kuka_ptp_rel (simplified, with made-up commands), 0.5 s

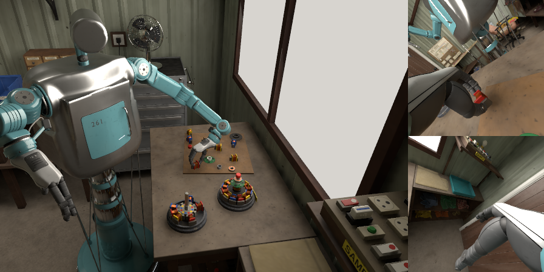R joints 59 65 -20 115 69 -99 31, 451 -374 437, 0 0 -100, 100 0 0, 96, tips 15 -12 123, 21 106 124, 4 106 125. L joints 14 53 -26 75 106 -88 -113, 303 346 55, -7 -24 -97, 27 93 -25, 29, tips 15 -25 124, 23 -69 125, 6 -68 125. Torso joints 408. Base. Camera 1038 -567 960, -51 67 -54, 79 62 2

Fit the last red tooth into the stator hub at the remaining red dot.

R: PTP_REL {A1 0.07, A2 -0.07, A3 -0.06, A4 -0.01, A5 -0.05, A6 -0.05, A7 0.02}
L: PTP_REL {A1 -5.61, A2 1.97, A3 -2.90, A4 34.71, A5 -28.56, A6 29.54, A7 61.58}
L: GRIP(13.8)
